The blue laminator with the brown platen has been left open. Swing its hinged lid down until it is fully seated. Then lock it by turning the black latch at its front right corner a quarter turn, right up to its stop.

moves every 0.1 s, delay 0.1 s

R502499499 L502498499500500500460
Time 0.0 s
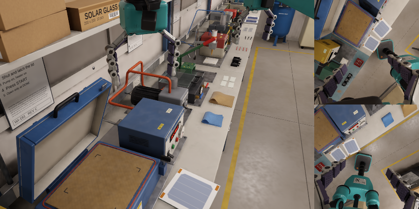C533 R581564451500600500592500539116e646539378 L495561369500600500592500538116e582525315

L498500503500501502460
L490502508500504504460
L480505516500507507500
L471508523500510510460
L463511529501512513460
L459513532501514516460
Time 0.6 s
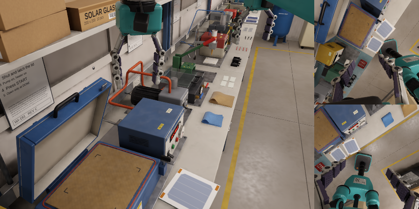C533 R581564451500600500592500539116e646539378 L489562372494600500594505533076e579526317

L457514533501515518460
L457515532501516518471
L458516531501516518500
L459516529501516519500
R502498499 L461517527501516519500
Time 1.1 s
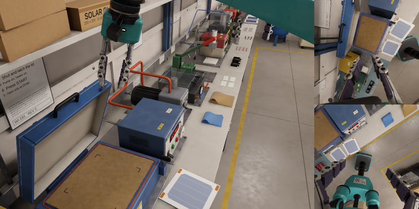C533 R581564451500600500592500539116e646539377 L472569385473596503596526514034e574528322

L463517526501516519500
L465518524501517519500
L467518522501517518500
L469519519500517518500
L471519517501516518500
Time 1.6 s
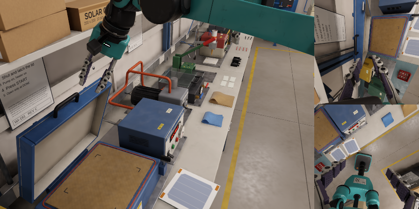C533 R581564451500600500592500539116e646539378 L456577395452587512587549493034e573529323

L474518515501515518500
L479517512501514516500
L484513509500511513500
L489510505500509510500
L493506503500506507500
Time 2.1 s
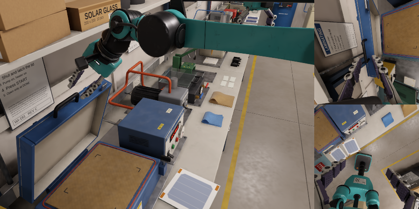C533 R581564451500600500592500539116e646539378 L445585402438575523571567477034e572529324

hold
hold
hold
hold
hold
hold
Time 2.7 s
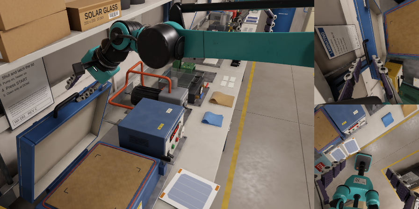C533 R581564451500600500592500539116e646539378 L443587402435571527566571473034e572529323

L502497499
L503496499
hold
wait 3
L493507503
L484517507
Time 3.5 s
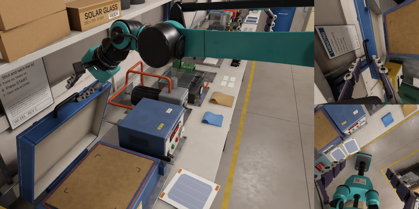C533 R581564451500600500592500539116e646539378 L443586402435571527566571473034e572529323

L476526511
L473529512
L476526511
L482520508
L490511504
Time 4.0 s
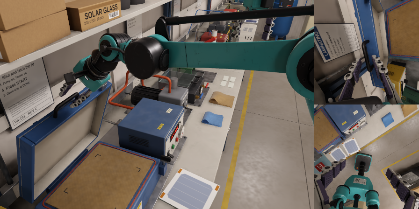C533 R580564451500600500592500539116e646539378 L434596406435571527566570473034e563533329

hold
hold
L502498499501500500466
hold
hold
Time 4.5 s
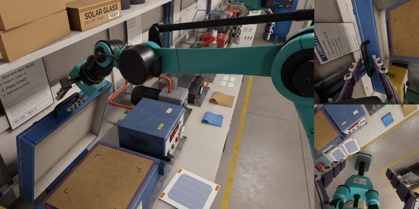C533 R581564451500600500592500539116e646539377 L431599407435571527566571473034e560535331

hold
hold
hold
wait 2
L509500496500500499500
L517504493499500498500
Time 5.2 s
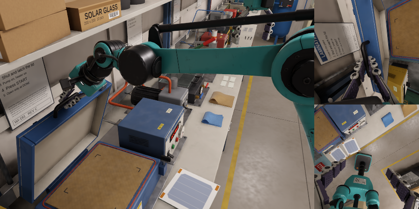C533 R581564451500600500592500539116e646539377 L431599407435571527566571473010e561535330

L529509487498500496500
L539514483497500494500
L547521480497500492500
L552526477496500491500
L554532477496500490500
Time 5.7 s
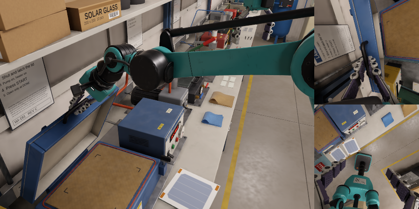C533 R581564451500600500592500539116e646539377 L441604403438574526568567472011e567531327

L554535477496500490500
L552539477496500490500
L550542478495500490500
L548544479495500490500
L546546480495500490500
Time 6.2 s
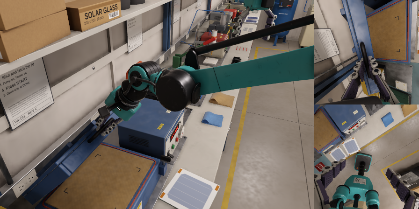C533 R581564451500600500592500539116e646539378 L462618395447582522576557469011e575528322

L543549481495500490500
L541551482495500490500
L538552484495500490500
L535554485495500490500
L532555486495500490500
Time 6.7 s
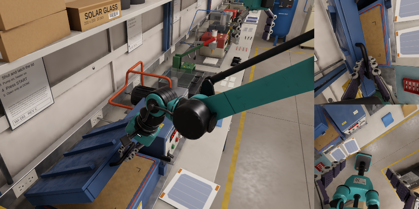C533 R581564451500600500592500539116e646539378 L479639388458589518583545467010e575528323

L530557487496501490500
L527559489496501490500
L524559490496501490500
L519555492496501491500
L515548494496501492500
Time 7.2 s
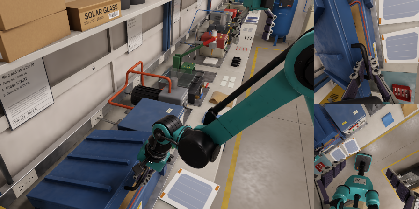C533 R581564451500600500592500539116e646539378 L489664383469594513588533465010e564534332

L512538495497501493500
L509529496497501494500
L507520497
L506514498498501497500
L506508498499501498500
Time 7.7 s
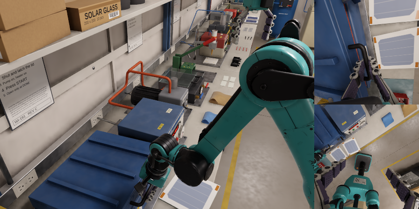C533 R580564451500600500592500539116e646539377 L493682382478597509590524464009e552544341

L505505498499501498500
L505503498
L505502498
L505501498499501499500
L505500498
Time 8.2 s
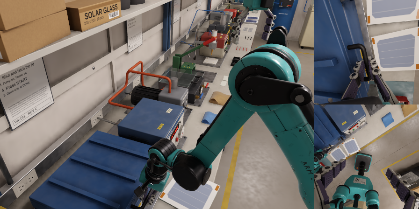C533 R581564451500600500592500539116e646539377 L493686382480598509591522464009e550546342

hold
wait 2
L504498498
L504500498
L504502498
L504504498
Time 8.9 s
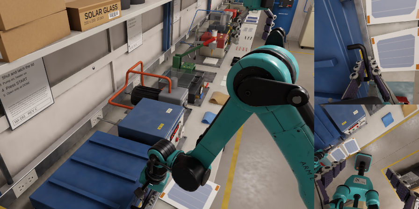C533 R581564451500600500592500539116e646539377 L493686382480598509591521464009e549547343

L502498499500500500500
L503498499
hold
hold
hold
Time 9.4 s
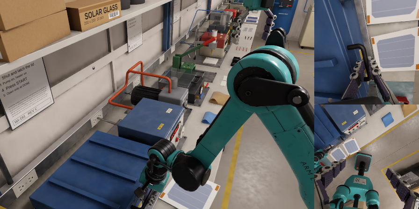C533 R581564451500600500592500539116e646539377 L493687382480598508591522464009e549547343

hold
L505498498500501499500
L505498498500501499515
hold
L504498498500501500500
L501497500
L500496500
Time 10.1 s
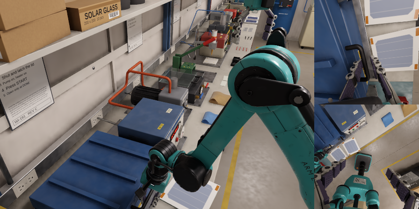C533 R581564451500600500592500539116e646539377 L494687381481598508591521463025e549547343

L502489500
L505479500
L511467504
L517459510500500501500
L522458524501500502500
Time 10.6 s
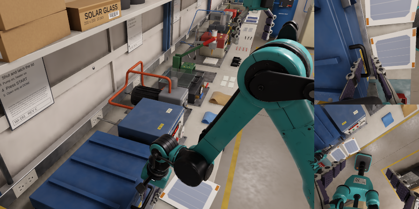C533 R581564451500600500592500539116e646539378 L496680382481598508591521463026e553543341

L526463538501500503500
L528471550502500504500
L529479557502501504473
L529485560502501504500
L529490561502501504500
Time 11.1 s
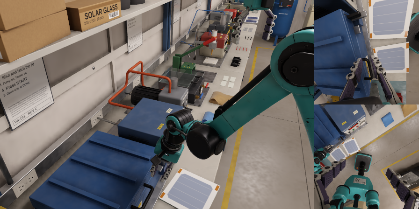C533 R581564451500600500592500539116e646539378 L505668399477597509589525463024e565537340

L529495562502500504500
L529499562503500504500
L528506561503501504500
L526514557503501504500
L521524545
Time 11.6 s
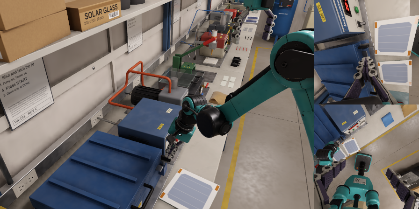C533 R581564451500600500592500539116e646539378 L515668424471595512588531463000e570540350

L515531531501500502500
L509532517
L505527507
L502517502
hold
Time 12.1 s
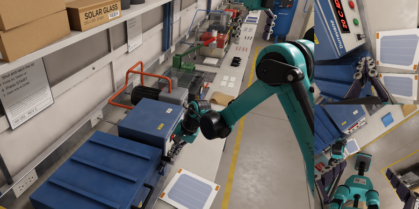C533 R581564451500600500592500539116e646539377 L520680435469594512587533463000e570550363

hold
L501499499
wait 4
L500498499
hold
hold
L498499494501500501500
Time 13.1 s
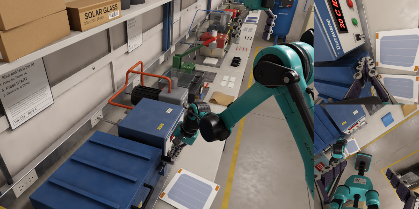C533 R581564451500600500592500539116e646539377 L519681435469594513587533463000e569551364

L495499489
L493499484501499501500
L493498483
L492498483
L489498485
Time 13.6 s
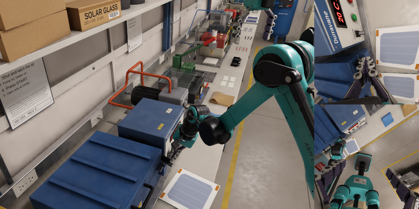C533 R581564451500600500592500539116e646539377 L518681431469594514587534464000e568550362

L487498487
L485498490
L486498494
L488499497
L491499500
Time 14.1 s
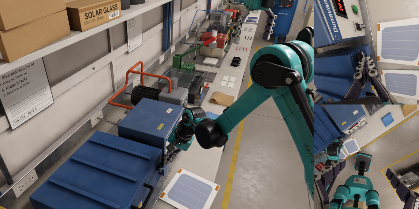C533 R581564451500600500592500539116e646539377 L513681427469594514587534464000e566550361

L493499501
hold
hold
L495499501
hold
hold
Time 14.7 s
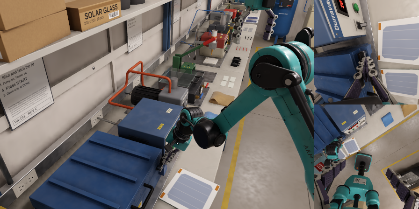C533 R581564451500600500592500539116e646539378 L512681427469594513587533464000e565550361

L503497497
L512493493
L521482485
L529470477500500501540
L530458468500500501540
L526451462500500501540
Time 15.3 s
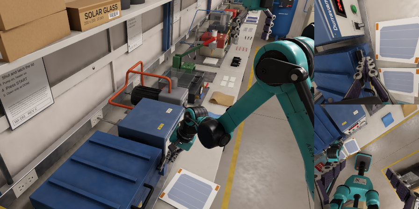C533 R580565451500600500592500539116e646539378 L516678424468594513587534464000e568546357

L519449457500500500540
L512451456500500500540
L506460460500500500540
L503470468500500500540
L502482480500500500540
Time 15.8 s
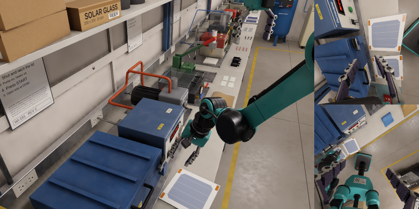C533 R581564451500600500592500539116e646539378 L524658407468594513587535464072e581530334

L501491490500500500531
hold
L501498499
hold
hold
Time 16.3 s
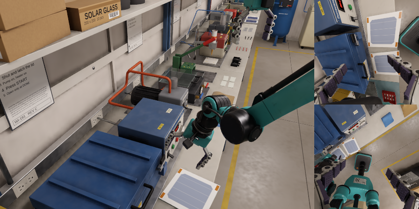C533 R581564451500600500592500539116e646539378 L524655403468594513587535464116e582528331

hold
hold
hold
hold
hold
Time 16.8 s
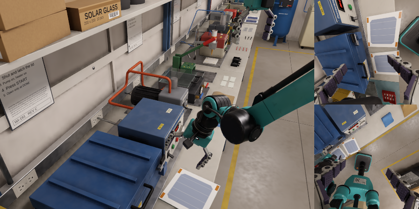C533 R581564451500600500592500539116e646539378 L524655403468594513587535464116e582528331

hold
hold
hold
hold
hold
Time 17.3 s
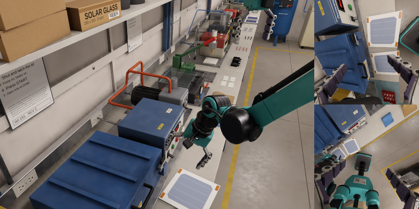C533 R581564451500600500592500539116e646539378 L524655403468594513587535464116e582528331

done
